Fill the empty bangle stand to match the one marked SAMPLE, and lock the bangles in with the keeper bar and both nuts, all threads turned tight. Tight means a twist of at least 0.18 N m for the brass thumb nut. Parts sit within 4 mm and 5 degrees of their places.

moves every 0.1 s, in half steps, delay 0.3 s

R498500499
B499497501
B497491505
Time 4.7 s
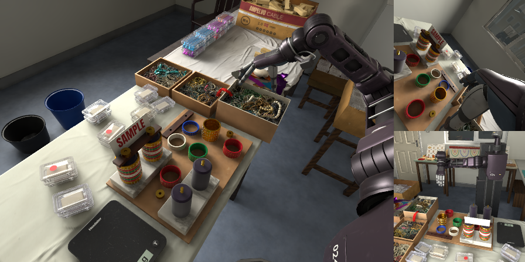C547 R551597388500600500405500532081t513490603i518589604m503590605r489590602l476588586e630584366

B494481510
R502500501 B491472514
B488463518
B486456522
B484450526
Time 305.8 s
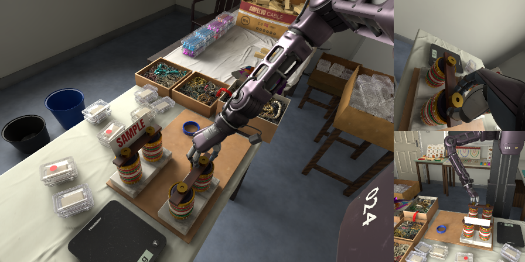C547 R513630342500600500407500464034t513516605i520563606m505563606r491535550l482533545e569532367

R498500499498388499500l500500501
R499500497501390498500l500500501
R495498497502388501500l500500501
R497498498500386500500l500500501e428516479
R497500498501388498500l501500501
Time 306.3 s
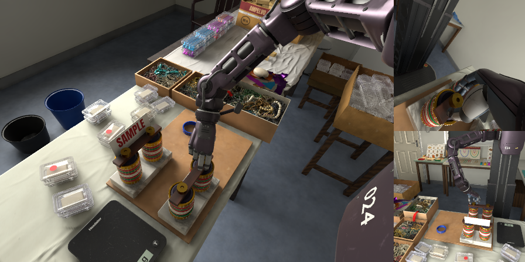C547 R514630342500600499492499400034t513516605i520563606m505563606r492534555l482533548e555534366

R498500496501390498500l501500501
R498500496502394501500
R498498496502432501500l500500501
R498498496501474498500
R499500497
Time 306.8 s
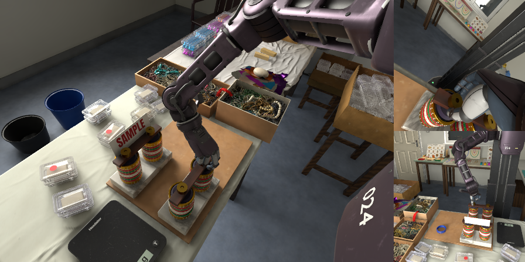C547 R514630342500600499580499441034t513516605i520563606m505563606r492534555l482533549e537537361

hold
hold
hold
hold
R498498496
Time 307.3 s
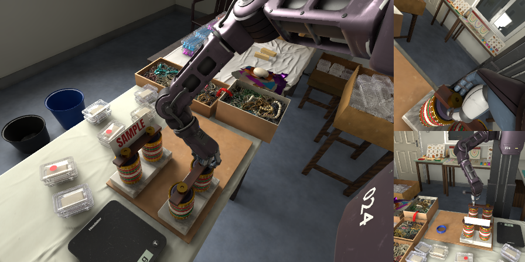C547 R513630342501600500591499458034t513516605i520563606m505562606r492534555l482533550e532536359

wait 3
R502500497t500505500i500493500m500494500
hold
R501500498500502500500t500505500i500493500m500494500
Rt500504500i500493500m500494500
R499500497502504501500t500504500i500498499m501494499
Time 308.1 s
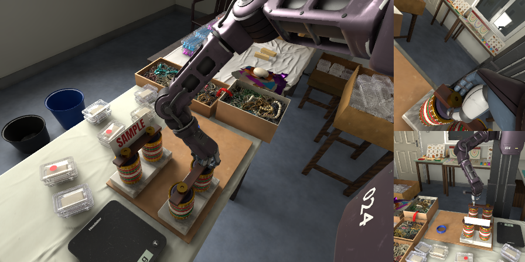C547 R513630342501600500591499458031t513517605i520561606m505561606r492534555l482533550e531536359

R499500497502510501500t500505499i499495498m500497498
R498500499500534500500t501515496i498490497m500494497r500500498l500500499
R500500500500558500500t502524492i498486496m499490495l501500498
R501498498500568500500t503518494i498488497m500492497r500500497
R501498498500570500500t504519493i498488496m500491496l501500498
